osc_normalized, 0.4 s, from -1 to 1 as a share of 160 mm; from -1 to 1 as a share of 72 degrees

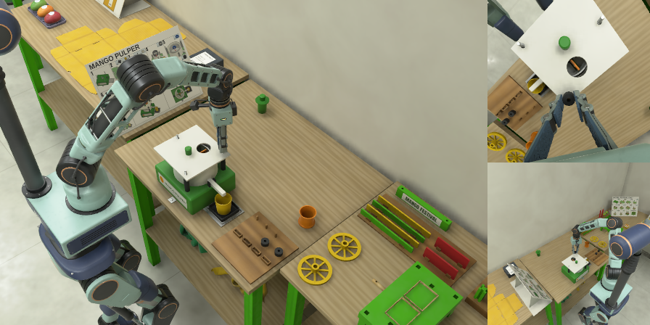R 489 -59 990, 0 0 -100, 45 89 0, 26. Base. Camera -288 -1111 2264, 44 53 -72, 77 -64 0

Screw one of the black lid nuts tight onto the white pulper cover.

[0.000, 0.000, -0.078, 0.000, 0.000, 0.000, 0.97, 0.000, 0.000, 0.000]
